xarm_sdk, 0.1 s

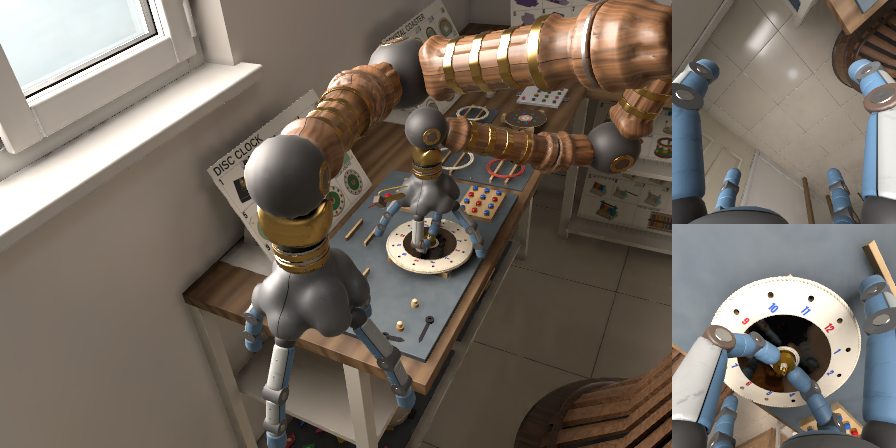R 535 -19 41, 0 0 -100, 4 -100 0, 21, tips 0 -20 162, 121 0 176, 0 20 162, -116 0 177. L 446 551 290, 0 0 -100, 0 -100 0, 195, tips 0 110 179, 110 0 179, 0 -110 179, -110 0 179. Camera 141 940 867, 45 -67 -59, -87 -48 -11
right.set_servo_cartesian([535.2, -18.8, 41.2, -180.0, 0.2, 2.2])
right.set_gripper_position(91)
right.move_thumb(0.0, -20.0, 162.4)
right.move_index(120.6, 0.0, 175.5)
right.move_middle(-0.5, 20.5, 162.2)
right.move_ring(-116.1, -0.2, 176.6)
left.set_servo_cartesian([445.8, 550.7, 290.4, -180.0, 0.1, 0.0])
left.set_gripper_position(850)
left.move_thumb(0.0, 109.7, 178.8)
left.move_index(109.8, 0.0, 178.8)
left.move_middle(0.0, -109.8, 178.8)
left.move_ring(-109.8, 0.0, 178.8)

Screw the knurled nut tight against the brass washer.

right.set_servo_cartesian([535.3, -18.5, 41.7, -180.0, 0.0, -18.0])
right.set_gripper_position(27)
right.move_thumb(0.0, -17.5, 160.9)
right.move_index(121.1, 0.0, 175.3)
right.move_middle(-1.0, 16.5, 160.2)
right.move_ring(-116.0, -0.2, 176.5)
left.set_servo_cartesian([445.6, 550.7, 290.5, -180.0, 0.0, 0.0])
